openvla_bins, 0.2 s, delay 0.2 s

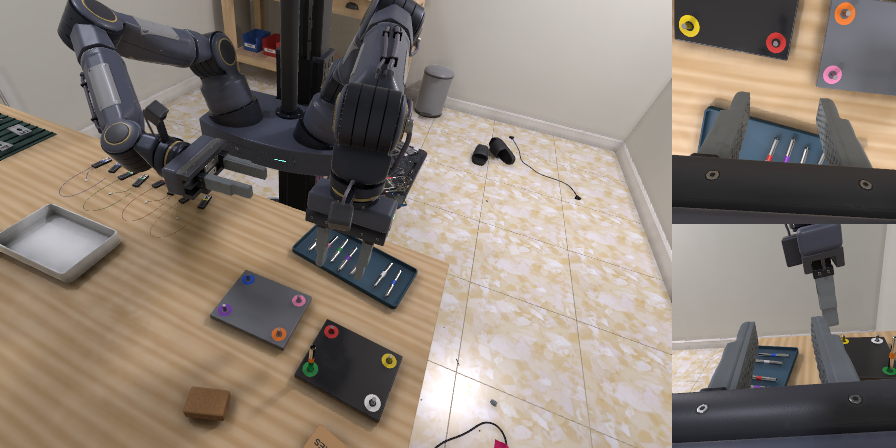R -133 -68 555, 95 28 -15, -30 66 -69, 40. L 7 59 524, -14 79 59, -93 -31 20, 50. Camera 548, 10 -72 -69

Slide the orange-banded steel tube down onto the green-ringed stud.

done
